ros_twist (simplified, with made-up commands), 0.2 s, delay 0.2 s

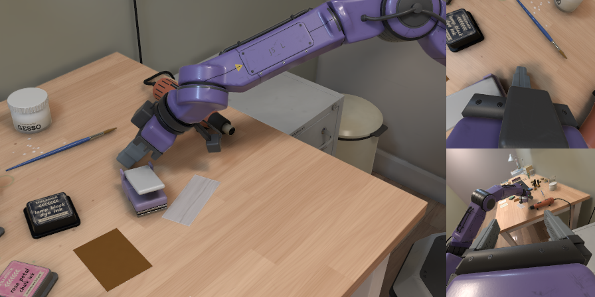R 410 33 287, 28 94 -18, 94 -31 -16, 94. L 660 621 26, 61 23 -75, 35 -94 0, 0. Camera 96 1227 648, 42 -69 -59, -85 -53 1

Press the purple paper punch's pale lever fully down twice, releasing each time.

right_twist: {linear: {x: 0.000, y: 0.000, z: 0.000}, angular: {x: 0.00, y: 0.00, z: 0.00}}
right_gripper: {position: 0.094}
left_twist: {linear: {x: 0.001, y: 0.000, z: -0.021}, angular: {x: 0.00, y: 0.00, z: 0.00}}
left_gripper: {position: 0.000}
